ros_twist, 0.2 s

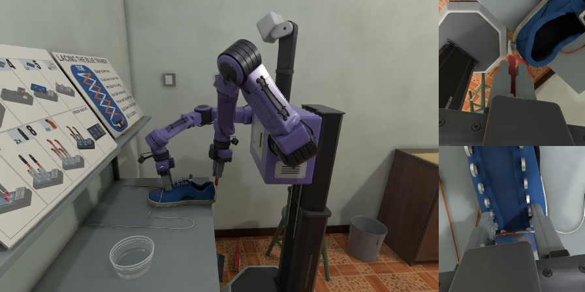R 497 -35 84, -18 -2 -98, -10 99 0, 47. L 287 -3 150, 11 -5 -99, 57 -82 10, 9. Base. Camera 321 885 567, -4 -95 -31, -100 4 2

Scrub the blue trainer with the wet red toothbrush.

right_twist: {linear: {x: 0.000, y: 0.000, z: 0.000}, angular: {x: 0.00, y: 0.00, z: 0.00}}
right_gripper: {position: 0.037}
left_twist: {linear: {x: -0.024, y: -0.071, z: 0.000}, angular: {x: 0.12, y: 0.07, z: 0.14}}
left_gripper: {position: 0.000}
cmd_vel: {linear: {x: 0.000, y: 0.000}, angular: {z: 0.00}}
